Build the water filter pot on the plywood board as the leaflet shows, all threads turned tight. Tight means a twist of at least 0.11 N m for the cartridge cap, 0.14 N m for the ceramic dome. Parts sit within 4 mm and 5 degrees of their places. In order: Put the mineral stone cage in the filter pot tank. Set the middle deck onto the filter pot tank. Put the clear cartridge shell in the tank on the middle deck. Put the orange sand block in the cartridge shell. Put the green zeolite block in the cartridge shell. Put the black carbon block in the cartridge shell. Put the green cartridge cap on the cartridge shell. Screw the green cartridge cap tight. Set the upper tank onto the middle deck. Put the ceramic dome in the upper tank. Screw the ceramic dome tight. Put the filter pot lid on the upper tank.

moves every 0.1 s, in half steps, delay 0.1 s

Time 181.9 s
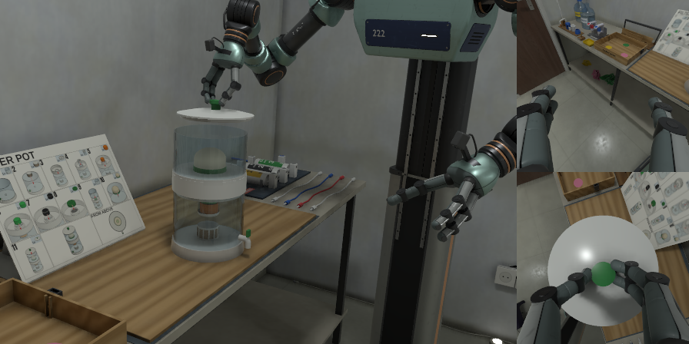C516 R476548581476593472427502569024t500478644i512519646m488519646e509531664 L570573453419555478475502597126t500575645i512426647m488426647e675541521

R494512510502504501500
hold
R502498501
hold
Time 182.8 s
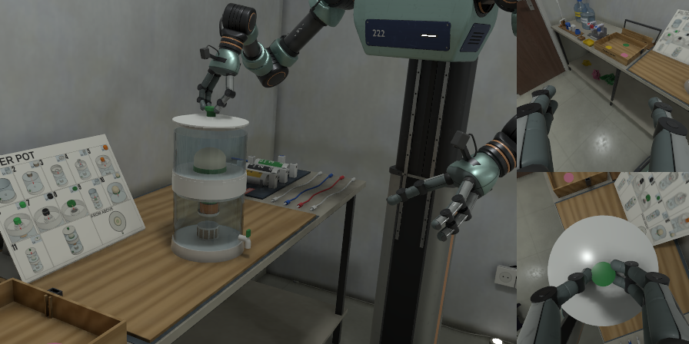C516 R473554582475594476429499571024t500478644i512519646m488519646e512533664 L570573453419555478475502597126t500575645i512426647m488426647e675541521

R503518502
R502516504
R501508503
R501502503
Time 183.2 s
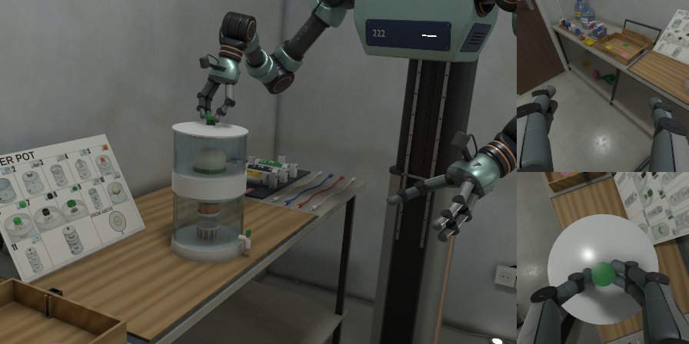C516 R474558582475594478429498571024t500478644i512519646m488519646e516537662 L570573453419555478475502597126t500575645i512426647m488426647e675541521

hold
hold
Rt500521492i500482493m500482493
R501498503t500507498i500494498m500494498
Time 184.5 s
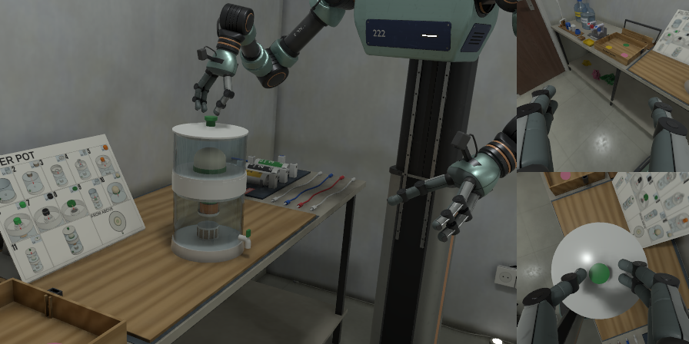C516 R470552583475594478429497571045t500468645i512530646m488530646e511533663 L571573453419555478475502597126t500575645i512426647m488426647e675541521

R412454547i500501500
R414460548500500500500
R429466543
R444472534
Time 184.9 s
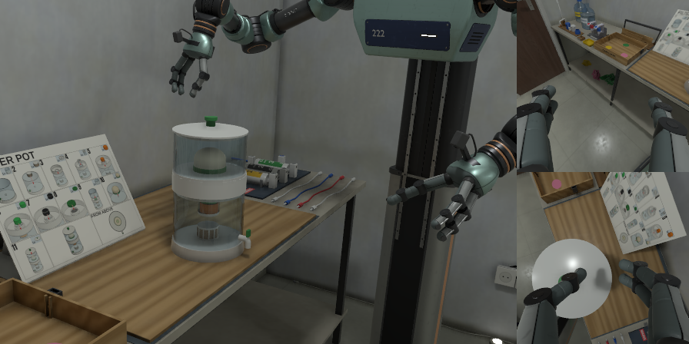C516 R454543592475594478429497571046t500468645i512531646m488531646e498508676 L570573453419555478475502597126t500575645i512426647m488426647e675541521

R459478524
R473484517
R484490514
R492494509
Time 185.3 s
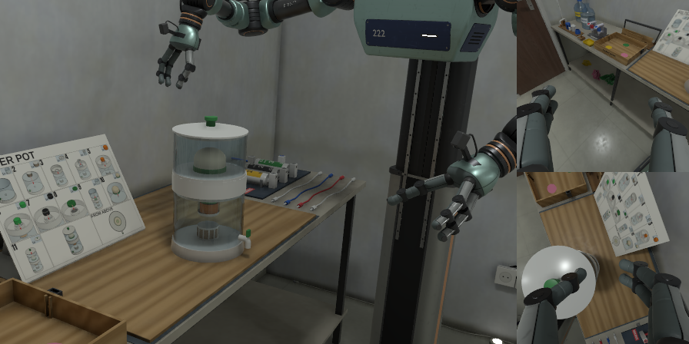C516 R445539597475594478429497571046t500468645i512531646m488531646e495496680 L570573453419555478475502597126t500575645i512426647m488426647e675541521

hold
hold
hold
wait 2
R505498503
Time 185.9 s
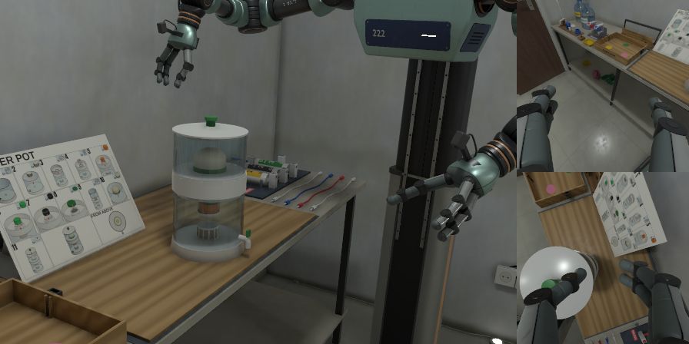C516 R445539597475594478429497571046t500468645i512531646m488531646e495494681 L570573453419555478475502597126t500575645i512426647m488426647e675541521

hold
hold
R503498502
hold
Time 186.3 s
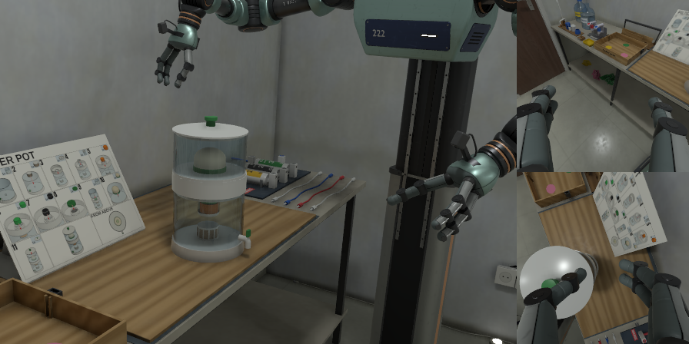C516 R445539598475594478429497571046t500468645i512531646m488531646e495493681 L570573453419555478475502597126t500575645i512426647m488426647e675541521

hold
hold
hold
hold
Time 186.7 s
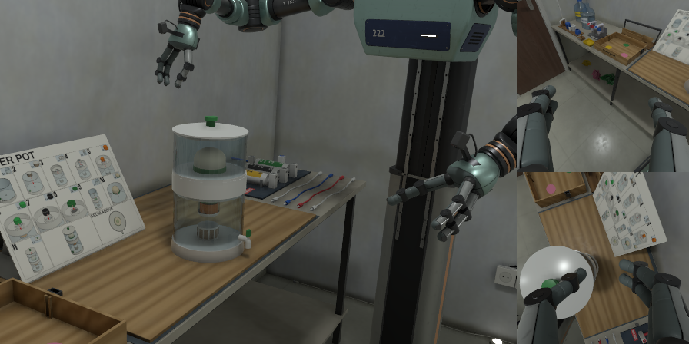C516 R445539598475594478429497571046t500468645i512531646m488531646e495493681 L570573453419555478475502597126t500575645i512426647m488426647e675541521

hold
hold
hold
hold
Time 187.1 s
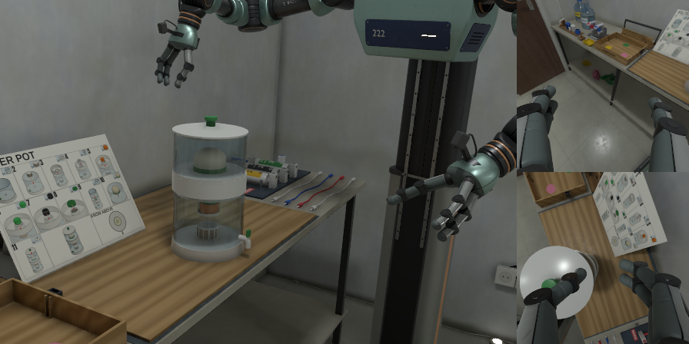C516 R445539598475594478429497571046t500468645i512531646m488531646e495493681 L570573453419555478475502597126t500575645i512426647m488426647e675541521

done
